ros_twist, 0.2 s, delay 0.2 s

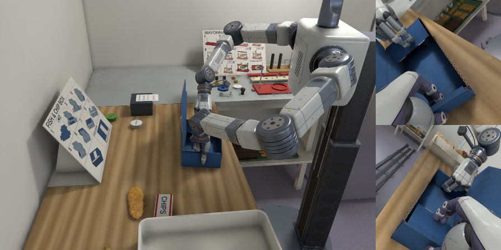R 467 -50 63, 1 14 -99, 2 99 14, 46, tips 15 16 124, 24 76 125, 6 79 125, -10 40 62, -21 39 56. L 476 174 32, 1 20 -98, 1 98 20, 4, tips 15 -32 124, 22 -51 124, 6 -51 123, -10 -43 56, -22 -42 51. Base. Camera 498 1186 797, 4 -86 -51, -100 -5 1

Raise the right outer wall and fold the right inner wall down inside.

right_twist: {linear: {x: 0.009, y: -0.010, z: -0.026}, angular: {x: -0.51, y: 0.02, z: 0.00}}
right_gripper: {position: 0.027}
right_thumb: {thumb_x: 0.002, thumb_y: 0.028, thumb_z: -0.004}
right_index: {index_x: -0.003, index_y: -0.016, index_z: -0.003}
right_middle: {middle_x: 0.000, middle_y: -0.017, middle_z: -0.002}
right_ring: {ring_x: 0.000, ring_y: 0.000, ring_z: 0.000}
right_little: {little_x: -0.001, little_y: 0.003, little_z: -0.005}
left_twist: {linear: {x: 0.002, y: 0.005, z: 0.010}, angular: {x: 0.00, y: 0.00, z: 0.00}}
left_gripper: {position: 0.000}
left_thumb: {thumb_x: -0.006, thumb_y: 0.136, thumb_z: 0.055}
left_index: {index_x: 0.007, index_y: -0.048, index_z: 0.020}
left_middle: {middle_x: 0.006, middle_y: -0.064, middle_z: 0.037}
left_ring: {ring_x: 0.000, ring_y: 0.000, ring_z: 0.000}
left_little: {little_x: 0.000, little_y: 0.000, little_z: 0.000}
cmd_vel: {linear: {x: 0.000, y: 0.000}, angular: {z: 0.00}}
